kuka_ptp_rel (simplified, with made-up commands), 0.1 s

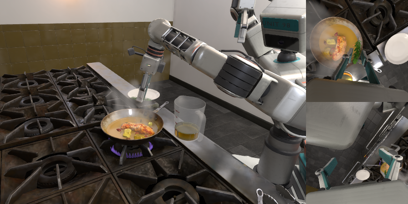R joints 158 -2 -76 69 -101 149 -152, 339 54 327, 0 0 -100, 0 100 0, 144. L joints 135 35 -102 81 -113 109 10, 700 265 110, 26 0 -96, 2 -100 0, 31. Torso joints 176. Camera 459 1070 465, 21 -89 -41, -97 -24 3

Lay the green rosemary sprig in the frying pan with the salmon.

L: PTP_REL {A1 -0.14, A2 2.73, A3 -0.03, A4 1.27, A5 0.25, A6 -0.77, A7 -2.25}
L: GRIP(28.5)
